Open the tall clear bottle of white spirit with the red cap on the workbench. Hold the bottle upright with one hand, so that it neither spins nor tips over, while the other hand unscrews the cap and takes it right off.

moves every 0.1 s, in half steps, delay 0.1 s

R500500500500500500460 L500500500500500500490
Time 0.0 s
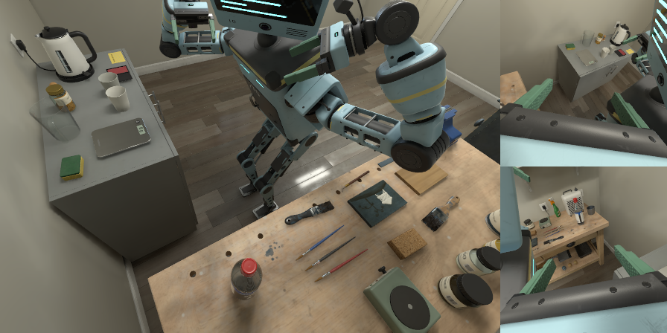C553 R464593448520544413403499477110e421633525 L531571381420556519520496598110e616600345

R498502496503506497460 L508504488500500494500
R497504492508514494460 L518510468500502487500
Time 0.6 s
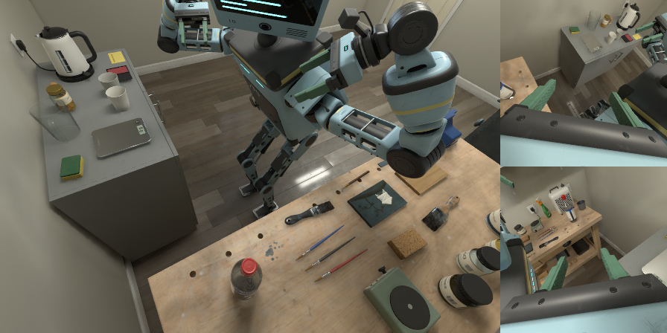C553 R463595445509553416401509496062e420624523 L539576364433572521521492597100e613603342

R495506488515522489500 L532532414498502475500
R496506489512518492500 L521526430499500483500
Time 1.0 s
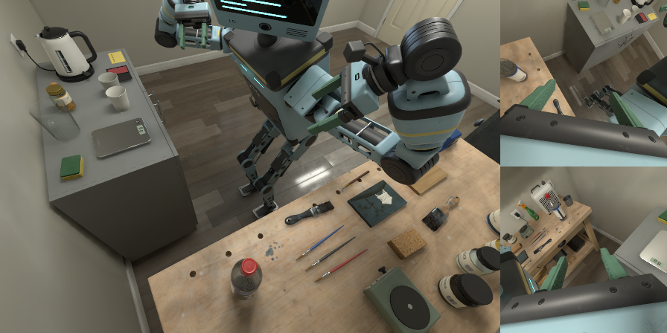C553 R462596442501560420402516511062e420618520 L544583348444580521521489597100e610607339

R497504492511514494500 L510526440497498492500e515498510
R498502490512516492500 L510528437497496495500e515500510
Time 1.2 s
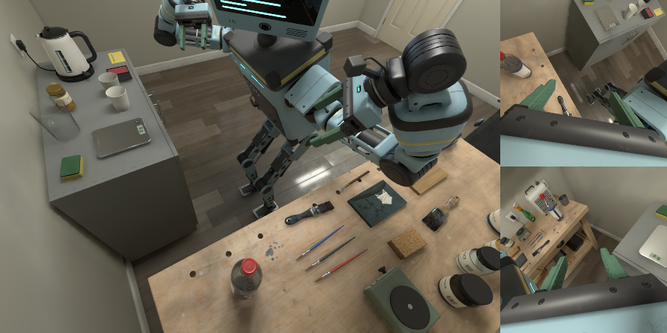C553 R462597442499563422403518515062e420617520 L545585343446582520520489597100e610607339

R498504490511516491500 L507532434e513504509
R496506489511518491500e504470493 L502538430499496502500e527500518
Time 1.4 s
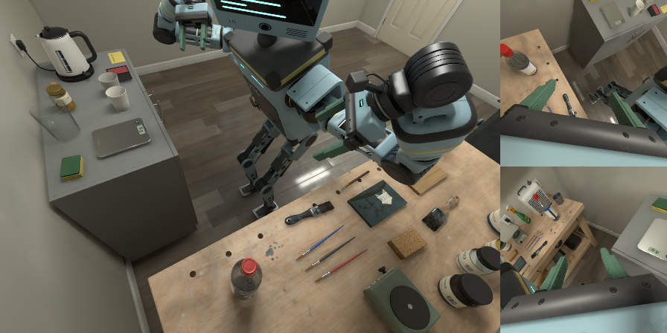C553 R462597441497566425404520522062e420614518 L546588336447583519519489598100e612608340

R496504489513520491500e506458502 L499542425499494504500e539488531
R498504490513522491500e505456497 L497550421498492509500e542482537
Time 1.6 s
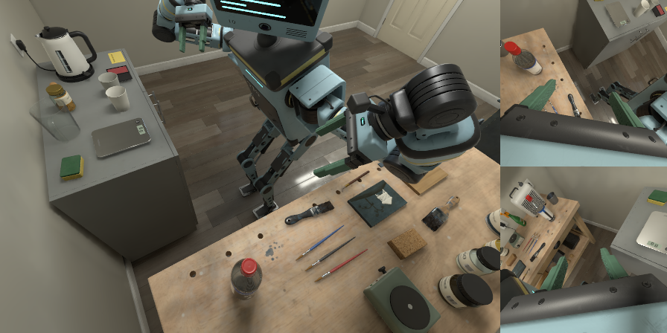C553 R461597439494570428407522529062e421611517 L546592329446582519518490598100e615608342

R499506489515522489500e508460491 L491558416497490513500e533492532
R499506486516524488500e509454492 L484562415497490519500
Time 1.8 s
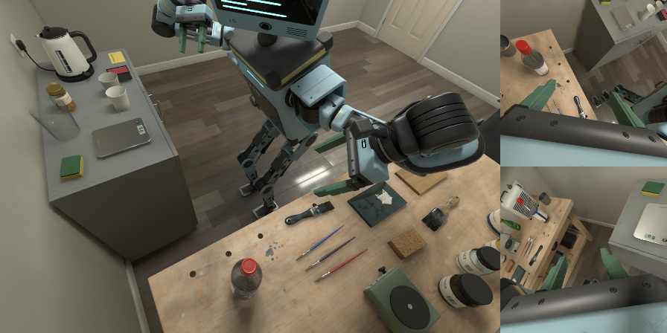C553 R461598438490575434412524540062e422604516 L545599318441579516515491599100e621606347

R497506485516524488500e512454489 L481566418496488523500
R497506485516524488500e513456488 L479570421495488527500
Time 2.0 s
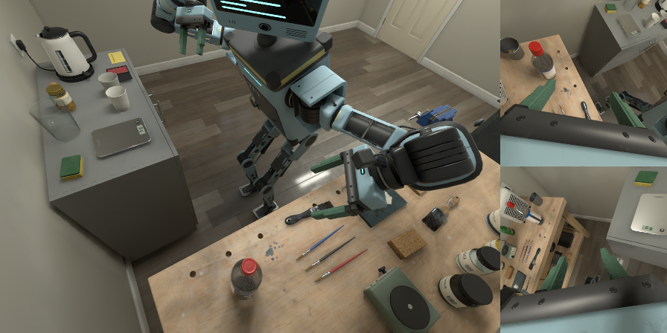C553 R461599436488579440417525550062e423599515 L543607308434574513511493599100e623608349

R498506487516524488500e515456489 L478572425495488530500
R498506487516524488500e514462483 L475572428497486531500
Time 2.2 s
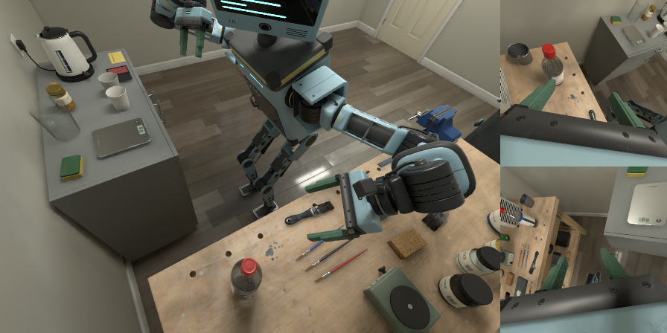C553 R460600435487584447424526559062e425594514 L540615300426567509508496600100e625610350

R499506486516524488500e514464483 L475572431497486534500
R499506486516524488500e516462488 L474572435495486536500
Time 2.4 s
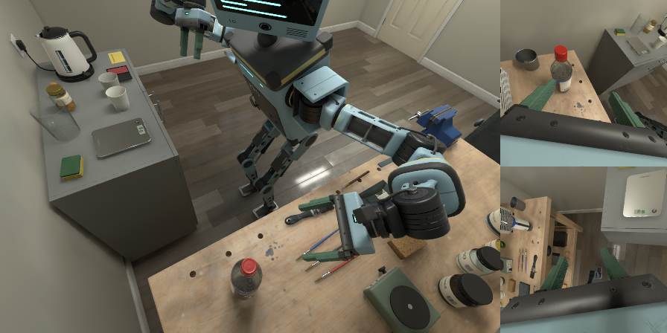C553 R460600434486586452429526565062e425592513 L538621295420560505504497600100e625611351

R499504489516524488500e517464483 L476570439495486536500
R501504490515522489500e516468485 L479560448497488531500
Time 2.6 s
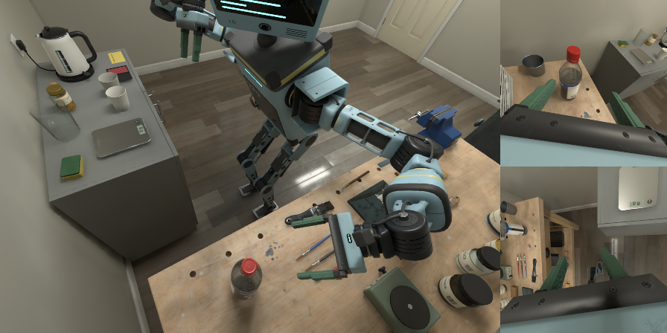C553 R460601432487591460438524575062e428586510 L535630286411546499499499600100e626616351

R499506489515520489500e516468490 L484548460497490524500
R499502492509514492500e514474493 L490530475498494514500
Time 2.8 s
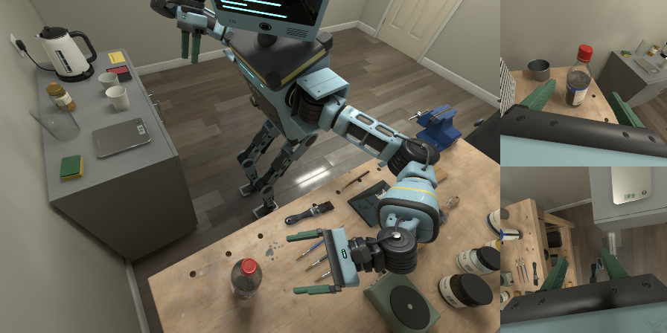C553 R460602431487593465444522580062e429585509 L534635282408539497496500600100e625617350

R500500497503506497500 L495512490
hold
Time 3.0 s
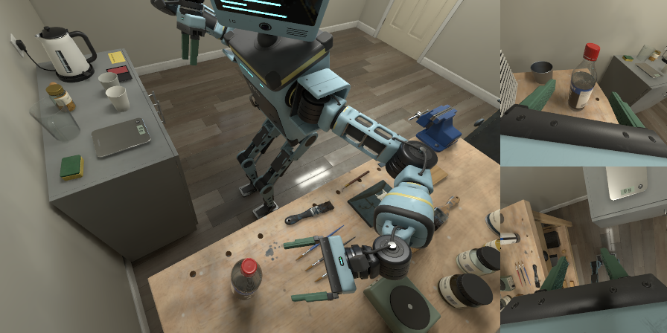C553 R460602430488594468448521583062e430582508 L533637280406535495495500600100e625619349

hold
R500500500500500500500
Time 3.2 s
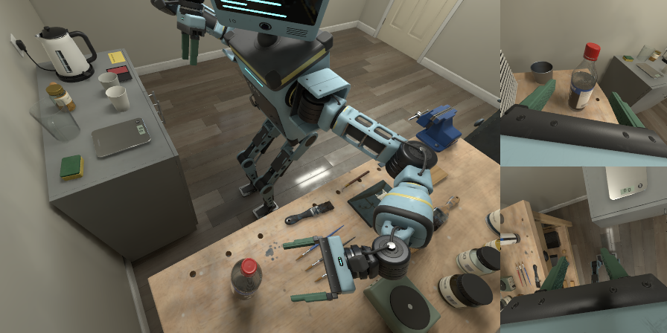C553 R460602430488594468448522583062e430582509 L533637280406535495494500600100e625619349

hold
hold
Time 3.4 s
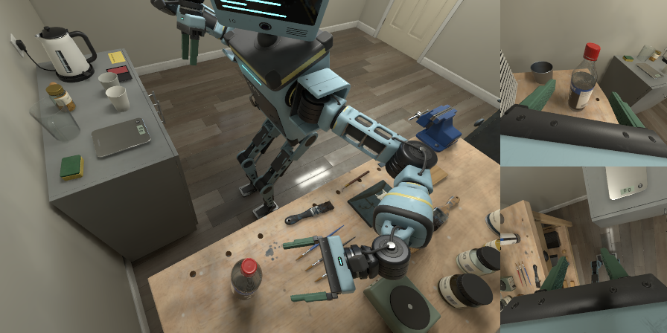C553 R460602430488594468448521583062e430582509 L533637280406535495494500600100e625619349

hold
L483524498498504499497
L464550495500508497500
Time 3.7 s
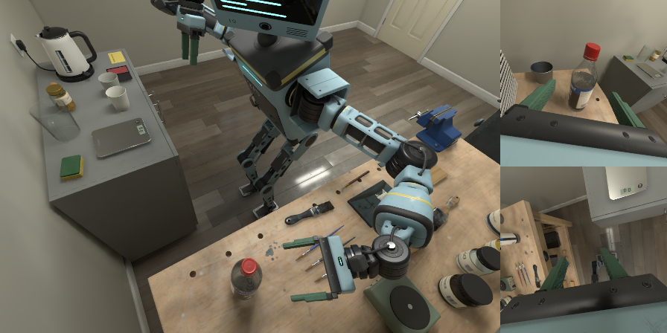C553 R460602430488594468448521583062e430582509 L532638280406535495495500600100e624619348

L450566494502510494497
L443572496501512493500
